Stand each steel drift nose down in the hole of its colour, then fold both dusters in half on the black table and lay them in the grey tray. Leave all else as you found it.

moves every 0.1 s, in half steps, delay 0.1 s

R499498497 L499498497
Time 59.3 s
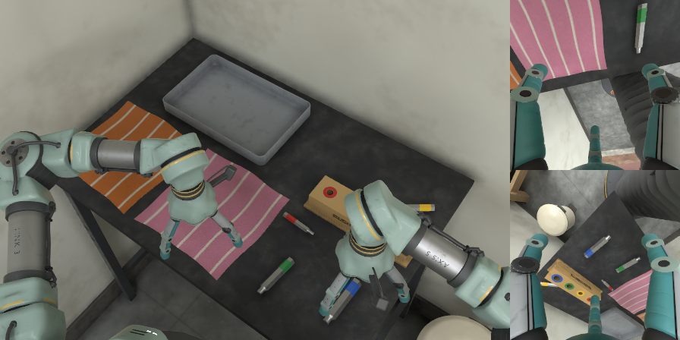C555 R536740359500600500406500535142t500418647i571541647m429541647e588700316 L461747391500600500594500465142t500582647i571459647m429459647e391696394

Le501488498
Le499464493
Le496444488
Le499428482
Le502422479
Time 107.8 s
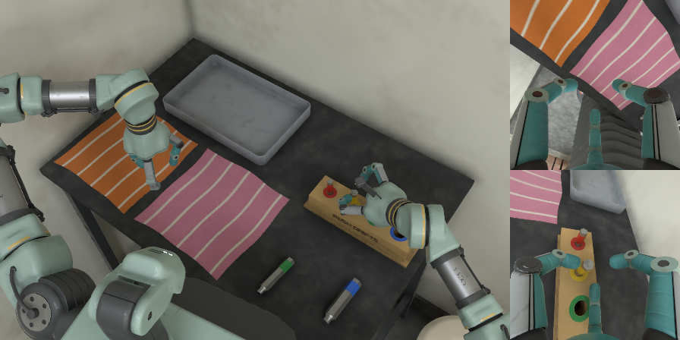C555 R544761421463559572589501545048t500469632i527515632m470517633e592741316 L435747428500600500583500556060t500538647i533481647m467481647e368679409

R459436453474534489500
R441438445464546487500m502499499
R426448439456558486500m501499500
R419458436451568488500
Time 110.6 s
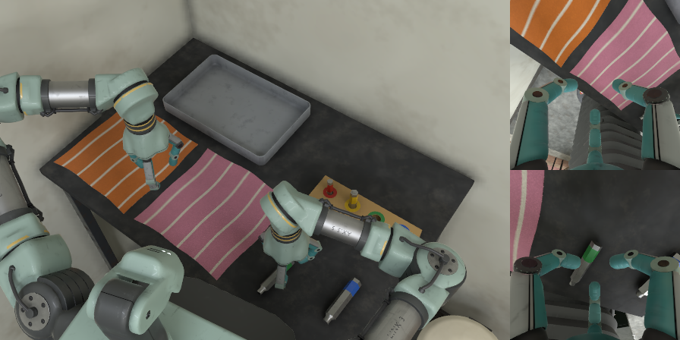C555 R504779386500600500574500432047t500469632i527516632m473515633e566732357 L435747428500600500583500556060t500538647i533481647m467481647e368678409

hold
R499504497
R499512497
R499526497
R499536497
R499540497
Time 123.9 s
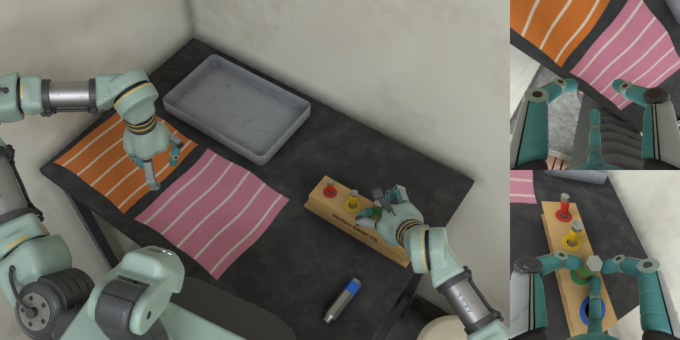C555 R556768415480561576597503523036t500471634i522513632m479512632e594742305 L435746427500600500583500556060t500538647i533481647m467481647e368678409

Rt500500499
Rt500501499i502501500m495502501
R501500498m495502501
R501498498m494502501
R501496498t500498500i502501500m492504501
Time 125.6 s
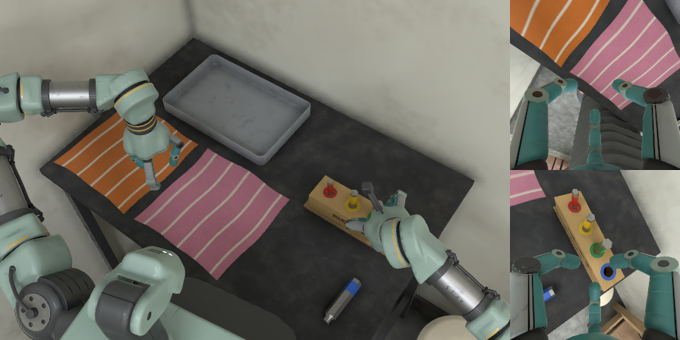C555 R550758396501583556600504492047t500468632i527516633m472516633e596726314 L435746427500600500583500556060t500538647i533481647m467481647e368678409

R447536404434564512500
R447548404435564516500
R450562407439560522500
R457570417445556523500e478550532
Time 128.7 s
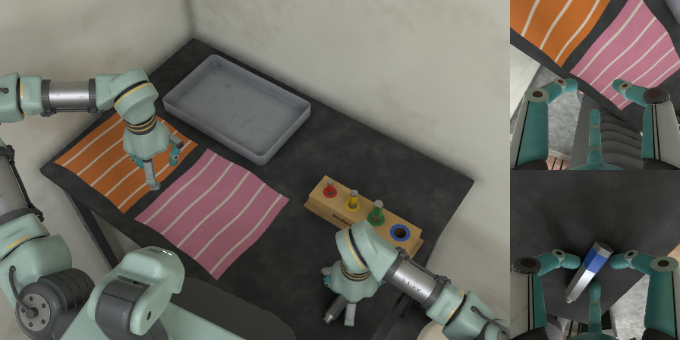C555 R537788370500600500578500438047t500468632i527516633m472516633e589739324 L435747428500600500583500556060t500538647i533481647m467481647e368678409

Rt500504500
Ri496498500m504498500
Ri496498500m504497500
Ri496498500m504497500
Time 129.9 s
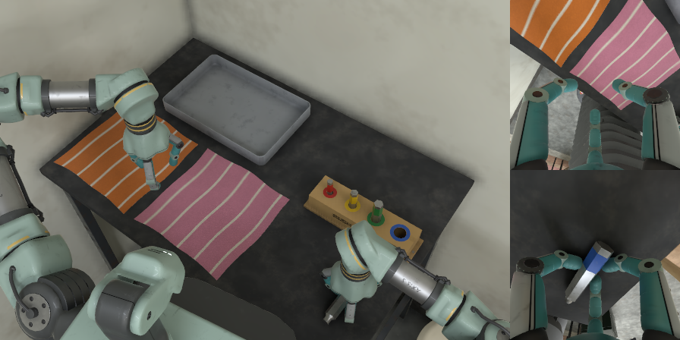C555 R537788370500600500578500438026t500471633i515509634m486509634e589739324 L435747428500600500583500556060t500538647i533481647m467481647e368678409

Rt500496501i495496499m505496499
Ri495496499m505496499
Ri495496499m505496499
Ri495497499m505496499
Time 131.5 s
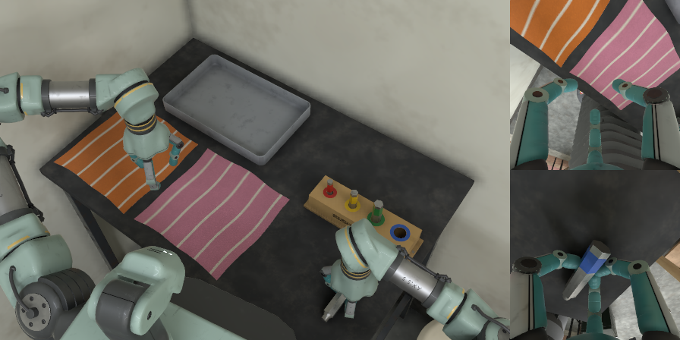C555 R537785370500600500578500438012t500470634i506502631m495502631e589737325 L435747428500600500583500556060t500538647i533481647m467481647e368678409

R501462498
hold
hold
hold
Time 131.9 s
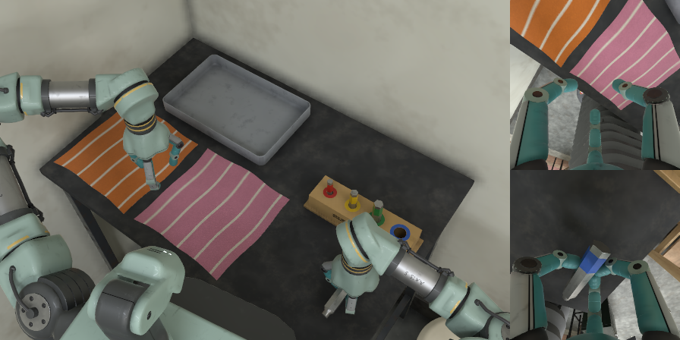C555 R537781370500600500578500438012t500470634i506502631m495502631e590734326 L435747428500600500583500556060t500538647i533481647m467481647e368678409

hold
R503484503500496500500
R509472510500492500500e502486505
R521448522502482501500e502466510
R534428534504472502500
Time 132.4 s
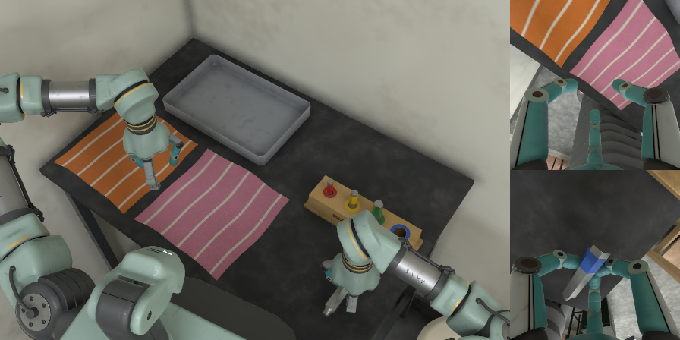C555 R537779371500600500580500440012t500470634i506502631m495502631e590732327 L435747428500600500583500556060t500538647i533481647m467481647e368678409

R546410545510462502500
R552402552519458501500
R554408553535458504500
R552420548549462507500
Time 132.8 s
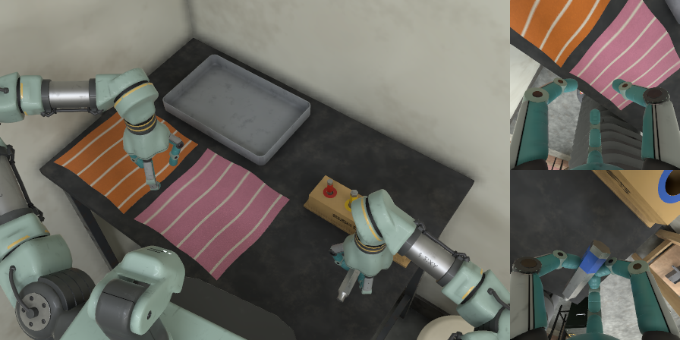C555 R544766379499600505590503456012t500470634i506502631m495502631e592722325 L435747428500600500583500556060t500538647i533481647m467481647e368678409

R548438542564468514500
R544452536571474517500
R543462533578482515500
R543468533579486514500
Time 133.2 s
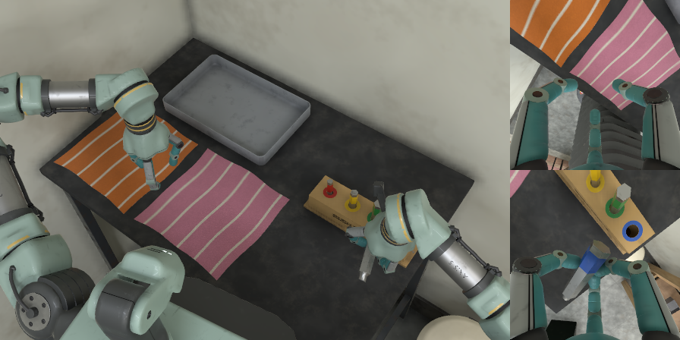C555 R551757387489593536595521476012t500470634i506502631m495502631e597727310 L435747427500600500583500556060t500538647i533481647m467481647e367678409

R542476535579488509500
R541480537579488503500e492574390
R540486539578488496500e485574401
R540490539579490488500e480570414
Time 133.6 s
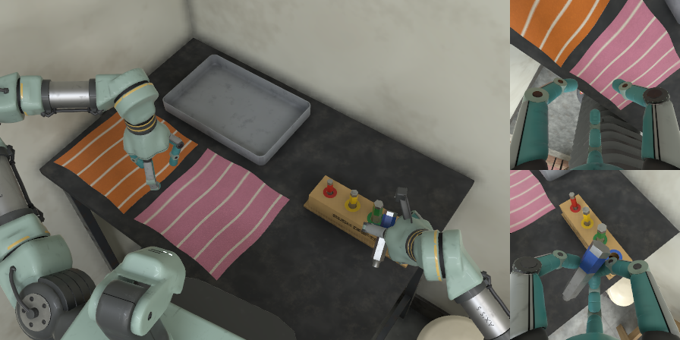C555 R557753394481570569595531494012t500470634i506502631m495502631e597737292 L435746427500600500583500556060t500538647i533481647m467481647e367678409

R540496539578492480500
R538500538580494475500
R535504536577498472500
R532508533571500469500
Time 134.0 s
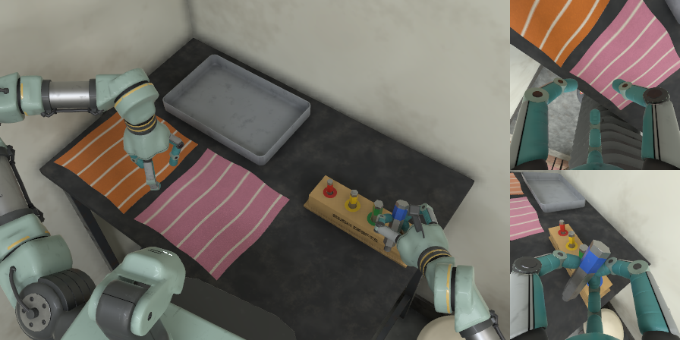C555 R565752402483533593598519511012t500470634i505502631m495502631e593748281 L435747427500600500583500556060t500538647i533481647m467481647e368679409

R523512527559502473500
R518514520547502476500
R511512511530502485500e465556501
R505508504519500491500e475538503
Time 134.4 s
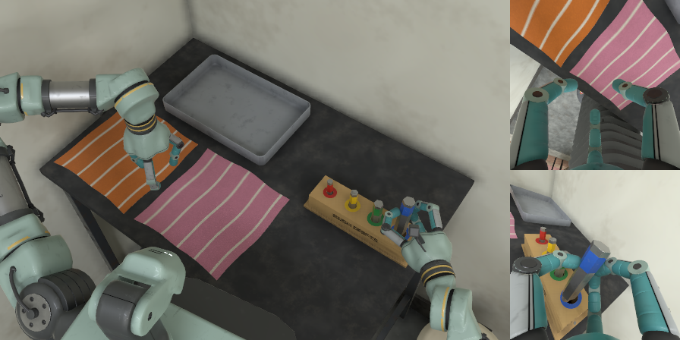C555 R568754406486510599599503513012t500470634i505502631m495502631e586760279 L435746427500600500583500556060t500538647i533481647m467481647e368678409

R502504501508500497500e486520503
hold
hold
hold
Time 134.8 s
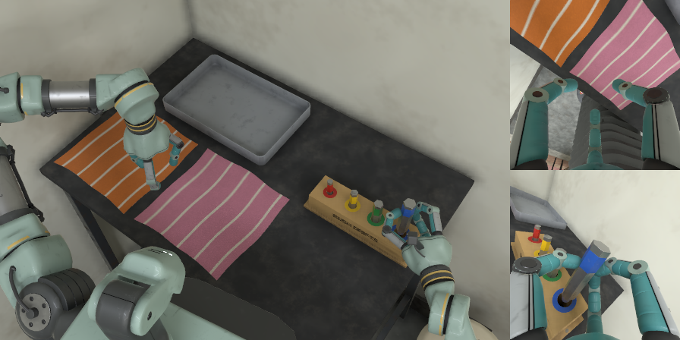C555 R569755406487505599599500513012t500470634i505502631m495502631e585763279 L435746427500600500583500556060t500538647i533481647m467481647e368678409

hold
hold
R496494498
hold
R496492498
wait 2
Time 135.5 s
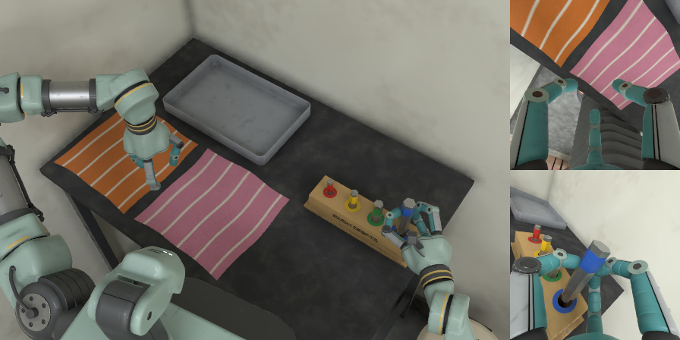C555 R568755406487505599599500513012t500470634i505502631m495502631e584763279 L435747427500600500583500556060t500538647i533481647m467481647e368678409

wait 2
R499498497
R498504499
R500508500
R499512502
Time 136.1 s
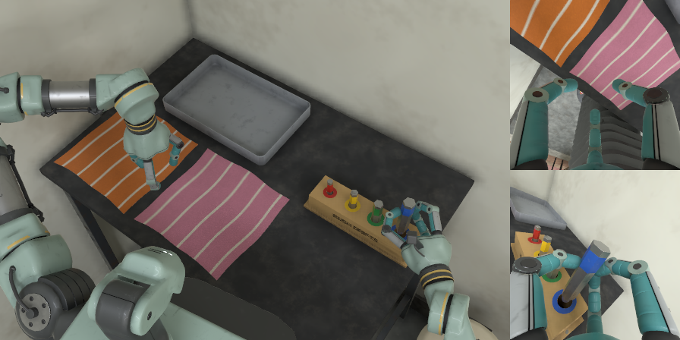C555 R568755406487505599599500513012t500470634i505502631m495502631e584763279 L435746427500600500583500556060t500538647i533481647m467481647e368678409

R500512500
R498512499
R499512497
R499512497
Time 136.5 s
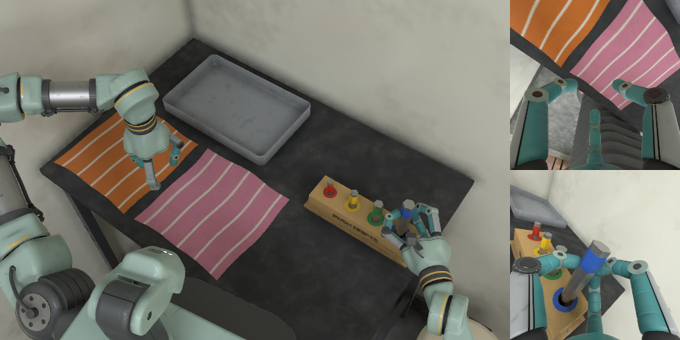C555 R569758407487505599599500513012t500470634i505502631m495502631e584764279 L435747428500600500583500556060t500538647i533481647m467481647e368678409

R499512497
R498512499
R498510499
R498506499
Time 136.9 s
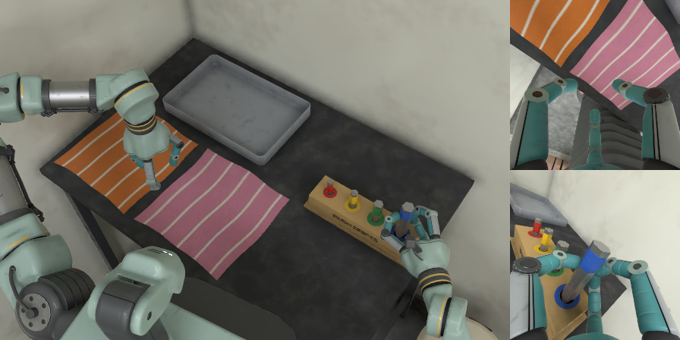C555 R569760407487505599599500513012t500470634i505502631m495502631e583765279 L435746427500600500583500556060t500538647i533481647m467481647e368678409

R499504497
R499504497
R499506497
R499506497
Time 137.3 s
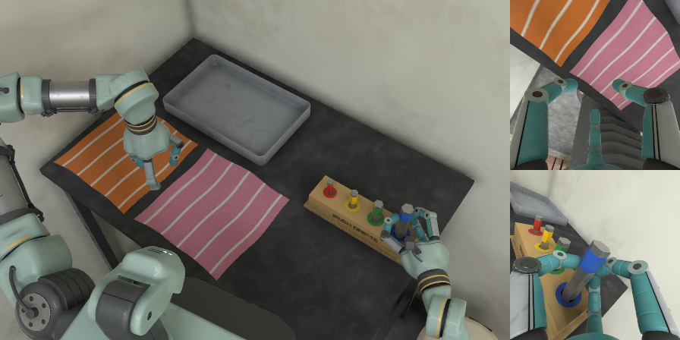C555 R569762407487505599599500513012t500470634i505502631m495502631e583765278 L435746427500600500583500556060t500538647i533481647m467481647e368678409

R498504499
hold
hold
R499496497
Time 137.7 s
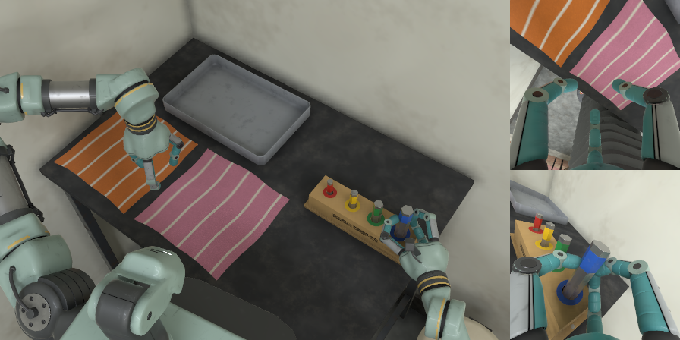C555 R569763407487505599599500513012t500470634i505502631m495502631e583765278 L435747427500600500583500556060t500538647i533481647m467481647e368678409

hold
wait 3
R496500498486500496500t500512494i487493489m514493488 L508498492
R496502498472500495500t500510495i489494491m512494490 L521498487
R497504497459500494500t500508496i490495493m511495492 L542498477
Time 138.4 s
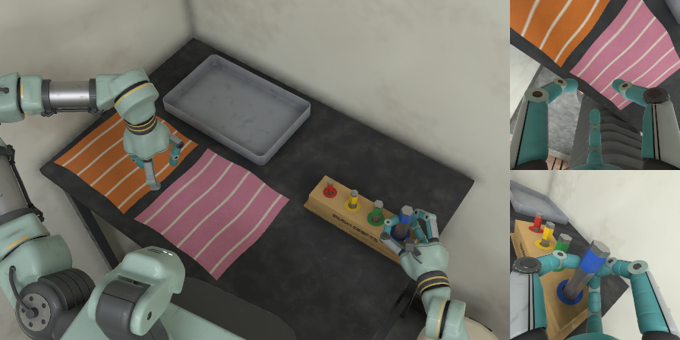C555 R568763407487510599599500513012t500469634i505502631m495502631e584764279 L436747427500600500583500556060t500538647i533481647m467481647e368678409

R499508497453500493500t500507496i491496493m509496493 L564498466
R500508496450500494500i492496495m508496494 L584496455
R500510496448500494500t500506497i493497495 L600496447
R500508496448500494500m508497494 L608496443
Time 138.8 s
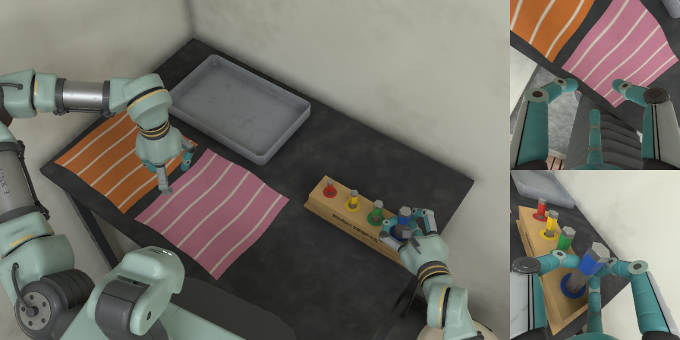C555 R568766407488531594599500513013t500469634i505503631m494502632e590755284 L445747423500600500583500556060t500538647i533481647m467481647e379676413

R500508496448500494500i494497495 L613498441
R500508496448500494500m507497495 L614498439e623482523
R499508497453500493500t500504498i496498496m506497496 L612498440
R497506497465500496500t500501500i498499499m502499499 L604496444
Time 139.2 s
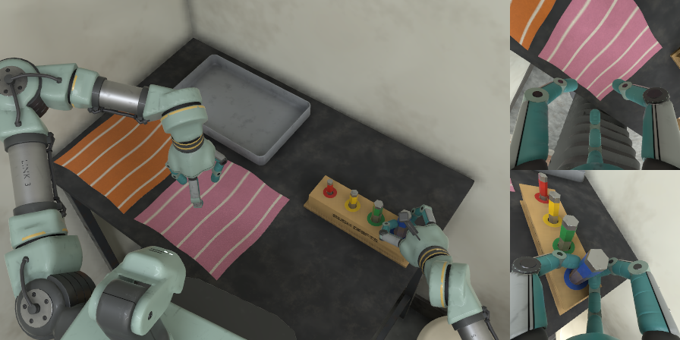C555 R569769406490558581599499513013t500469634i506503631m494503632e594747292 L465746413499600500583500556060t500538647i533481647m467481647e397673418

Rt500500501i501500500m499500500 L593496450
R497502497490500498500t500499502i501501500m498501500 L573496461
Rt500497505i502501500m497501500 L551498471
R498496499t500496506i503502499m496502499 L528498484
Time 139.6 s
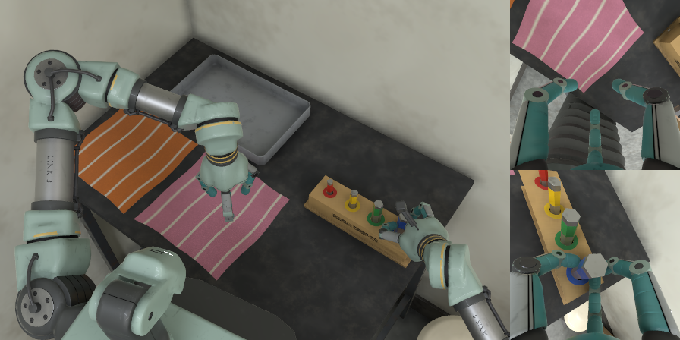C555 R569770406490565575599499513018t500467636i508504632m492504632e595744296 L478746406499600500583500556060t500538647i533481647m467481647e411671418

R496492498t500489510i515509500m483510500
R497486497t500492507i519511501m481512500 L502498496
R497480492t500497502m485509501
R499468487t500503497
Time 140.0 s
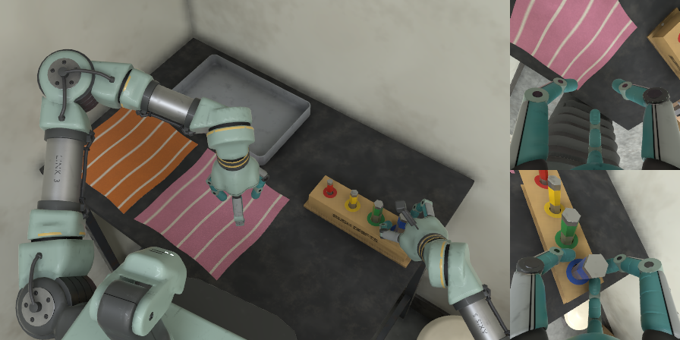C555 R569769406491566575599499513046t500457645i522512632m477513632e595744296 L480746405500600500583500556060t500538647i533481647m467481647e413671418

R499456482t500504494
R499444476499500502500t500506492i502501500m499501500
R498436473497500503500t500504495i505503505m496503505
R493432471489500511500t500500501i506504507m494504507
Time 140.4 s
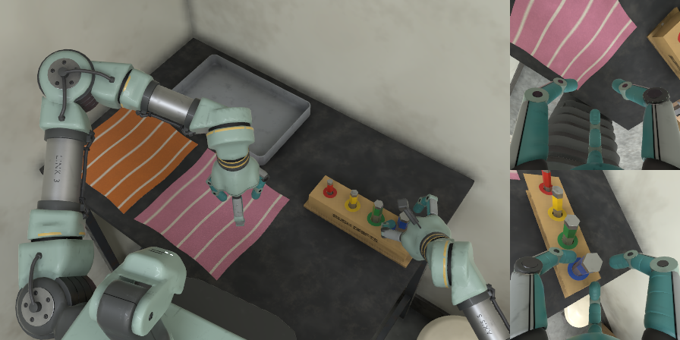C555 R569763403490566575599499513050t500464638i527516633m473516633e596739294 L480746405500600500583500556060t500538647i533481647m467481647e413671418

R483432473481502520500t500498502m495503506
R471438475470508531500i502501503
R462444477461514540500t500499501
R454450481458526543500
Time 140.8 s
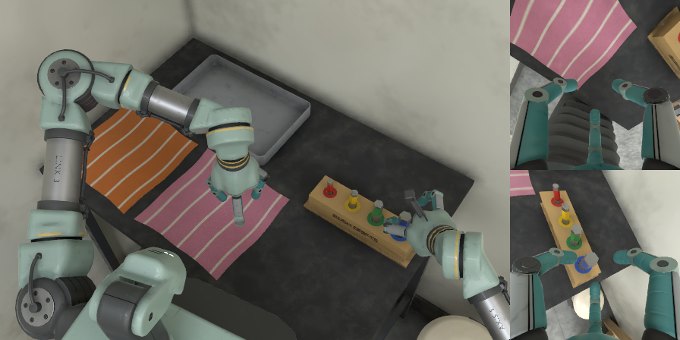C555 R566752398483573566599514509060t500463639i533519640m467519640e598733297 L480746405500600500583500556060t500538647i533481647m467481647e413671418

R450456484459538541500t500499500
R450462484459550535500
R450468485462558528500
R450474485464562519500
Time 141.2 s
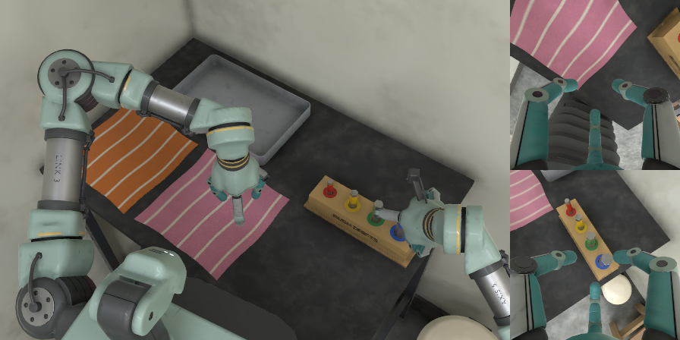C555 R560747396480581555594532486060t500462639i533519640m467519640e598728307 L480746405500600500583500556060t500538647i533481647m467481647e413671418

R450478485462564512500
R450482485458566506500
R452486486455566503500
R453490489452566500500
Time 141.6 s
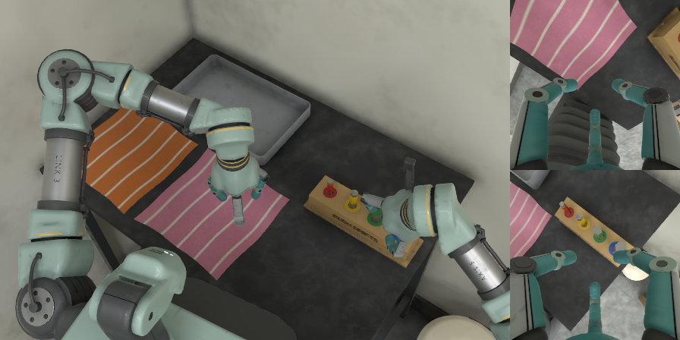C555 R553745393490590542580532449060t500462639i533519640m467519640e595720320 L480746405500600500583500556060t500538647i533481647m467481647e413671418

R454494490449564498500
R454500490450566501500e458438591 Le502500501
R455504488451570503500e459452578
R454508485460574507500e464466561
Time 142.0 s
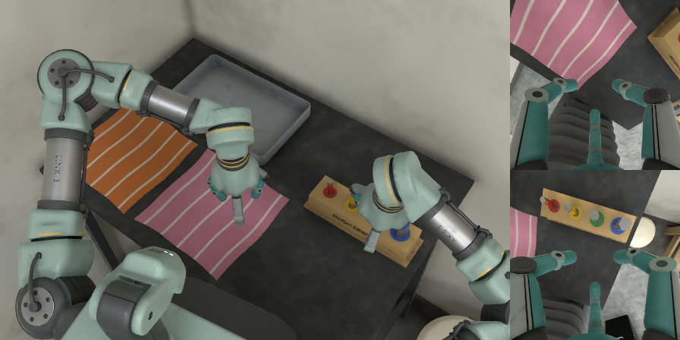C555 R546745391500598518556514419060t500462639i533519640m467519640e589711334 L480746405500600500583500556060t500538647i533481647m467481647e413671418

R452512484471580507500e468484550
R451518482482584506500e476498536
R451522482490586504500e481518529
R453522483497582503500e486522522
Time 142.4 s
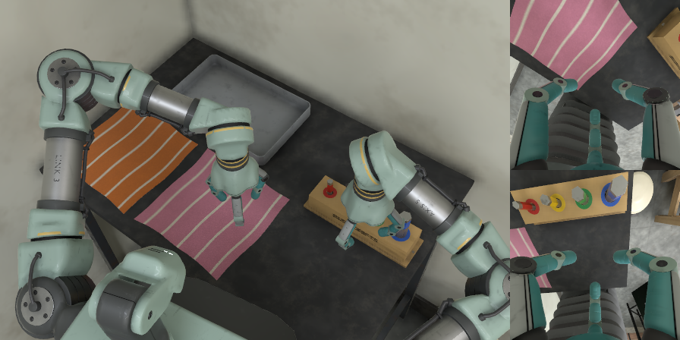C555 R538747388501600501511501401060t500462639i533519640m467519640e585709340 L480746405500600500583500556060t500538647i533481647m467481647e413671418

R458522482499574502500e489524517
R467518486500558500500e489514515
R474512489500542500500e494510508
R483506493500526500500
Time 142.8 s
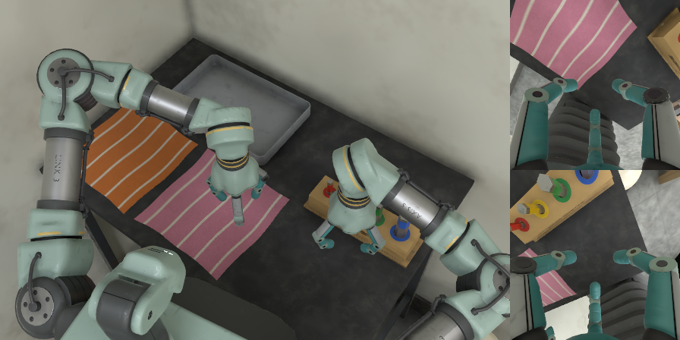C555 R532751386500600500476500403060t500462639i533519640m467519640e583712342 L480746405500600500583500556060t500538647i533481647m467481647e413671418

hold
hold
hold
hold
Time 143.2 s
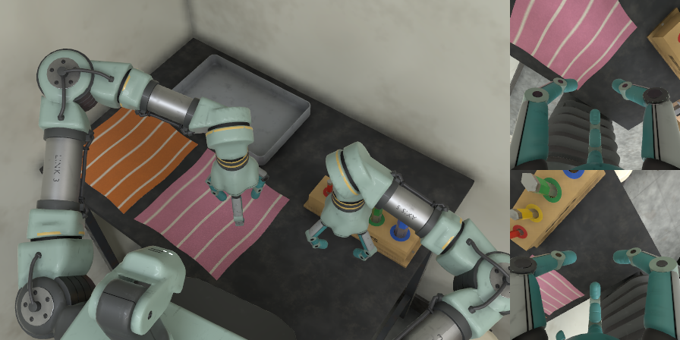C555 R531751386500600500471500404060t500462639i533519640m467519640e583712343 L480746405500600500583500556060t500538647i533481647m467481647e413671418

hold
hold
L498498499
L496498498
hold
hold
L498498499
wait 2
Re502492501
Re504474495 Le504504502
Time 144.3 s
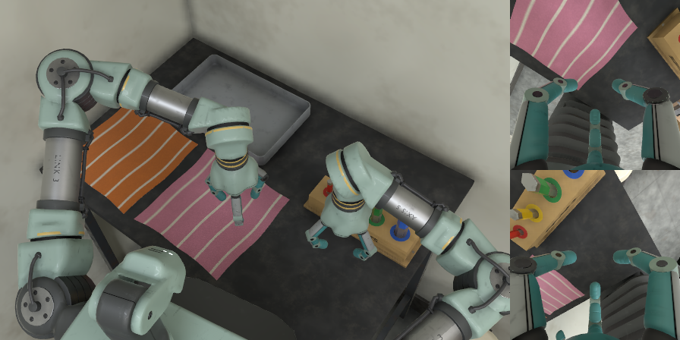C555 R532751386500600500471500404060t500462639i533519640m467519640e583712343 L480746406500600500583500556060t500538647i533481647m467481647e413671418

Re506456490
Re505444489
Re503436488
Re501432487
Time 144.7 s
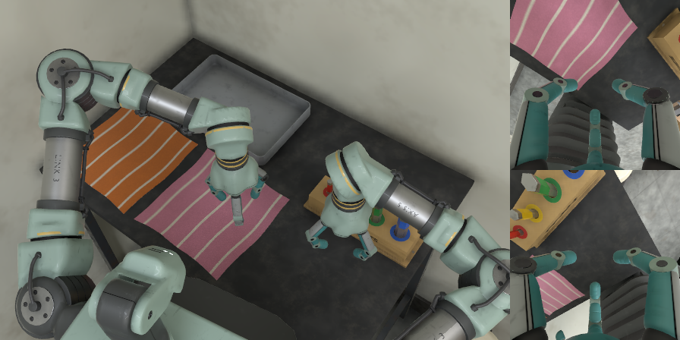C555 R531751386500600500471500404060t500462639i533519640m467519640e584704341 L480746406500600500583500556060t500538647i533481647m467481647e413671418

hold
Re498466495
hold
hold
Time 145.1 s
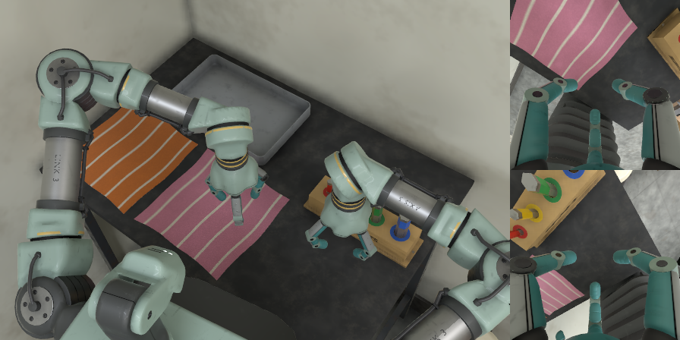C555 R531751386500600500471500404060t500462639i533519640m467519640e584697340 L480746406500600500583500556060t500538647i533481647m467481647e413671418

hold
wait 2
Rt500495503i504503503m496502503
Rt500482508i514508507m484509508
Rt500470508i524514508m472516508
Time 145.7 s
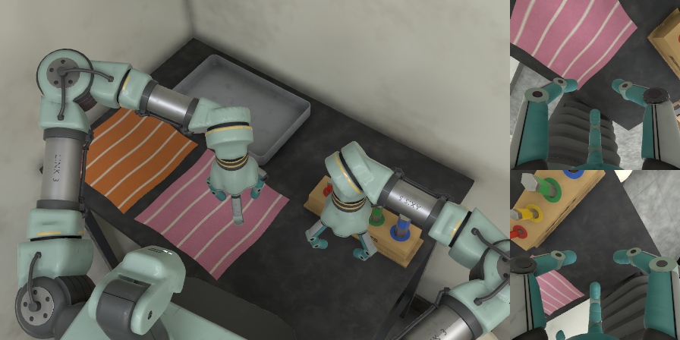C555 R531751386500600500471500404073t500455643i538522643m461522643e584697339 L480746406500600500583500556060t500538647i533481647m467481647e413671418

Rt500464504i531518504m473516505
Rt500476500i521512501m478513500
Rt500488498i514508498m488507498
Rt500496498m494503498
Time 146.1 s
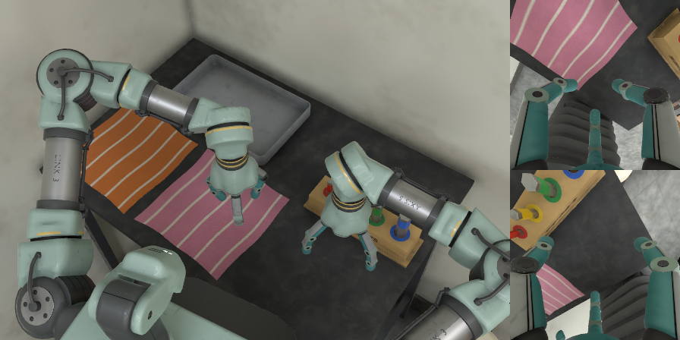C555 R531751386500600500471500404140t500421648i566538648m432539648e584697339 L480746406500600500583500556060t500538647i533481647m467481647e413671418

Rt500498499
hold
B500502499
B502511498
